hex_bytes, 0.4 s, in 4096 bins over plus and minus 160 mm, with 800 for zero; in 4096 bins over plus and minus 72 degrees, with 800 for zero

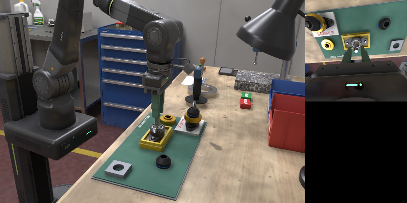R 24 351 773, 0 100 0, -35 0 -94, 28. Camera 457, 1 38 92, 100 -3 0

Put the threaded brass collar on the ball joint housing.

7FC7566408007FB72F594
